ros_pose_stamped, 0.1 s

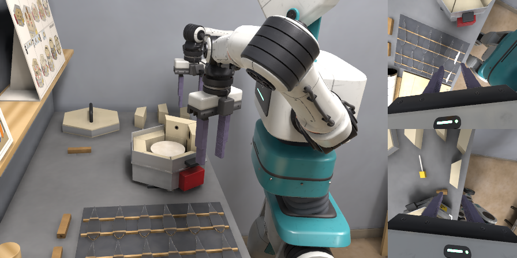R 334 -356 1030, 0 0 -100, -99 -16 0, 59. L 278 140 1077, 0 0 -100, -77 -64 0, 53. Base. Camera 342 937 1493, -2 -92 -40, -100 -1 7
right_pose: {position: {x: 0.3339, y: -0.3565, z: 1.0305}, orientation: {x: -0.762, y: 0.648, z: 0.002, w: 0.001}}
right_gripper: {position: 0.0587}
left_pose: {position: {x: 0.2780, y: 0.1403, z: 1.0772}, orientation: {x: 0.907, y: -0.422, z: 0.000, w: 0.003}}
left_gripper: {position: 0.0526}
base: {forward: 0.0000, left: 0.0000, turn_left: 0.000}

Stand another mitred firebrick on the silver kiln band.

right_pose: {position: {x: 0.3389, y: -0.4035, z: 0.9985}, orientation: {x: -0.759, y: 0.651, z: 0.001, w: -0.003}}
left_pose: {position: {x: 0.2782, y: 0.1404, z: 1.0772}, orientation: {x: 0.907, y: -0.422, z: 0.000, w: 0.002}}
base: {forward: -0.0002, left: 0.0000, turn_left: 0.000}
